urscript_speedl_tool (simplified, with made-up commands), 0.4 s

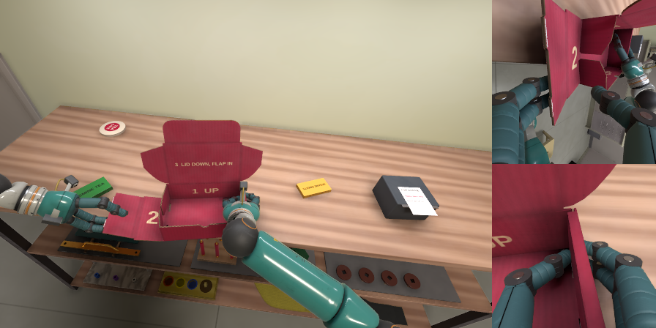R 19 554 418, 3 57 82, 100 -3 -1, 3, tips 0 -9 144, 12 10 146, -12 11 146. L -288 513 317, 81 57 13, 57 -82 2, 41, tips 0 29 146, 12 -29 147, -12 -28 147. Base. Camera 578, 4 70 71, 100 -6 0

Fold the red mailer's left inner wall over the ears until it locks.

right: speedl(in_tool([0.000, 0.000, 0.000, 0.00, 0.00, 0.00]), a=5)
right: rq_move(254)
right: set_thumb([0.000, 0.000, 0.000])
right: set_index([0.000, 0.000, 0.000])
right: set_middle([0.000, 0.000, 0.000])
left: speedl(in_tool([0.007, 0.150, 0.010, -0.01, 0.10, 0.16]), a=5)
left: rq_move(174)
left: set_thumb([0.000, 0.000, 0.000])
left: set_index([0.000, 0.000, 0.000])
left: set_middle([0.000, 0.000, 0.000])
set_base([0.000, 0.000, 0.000])
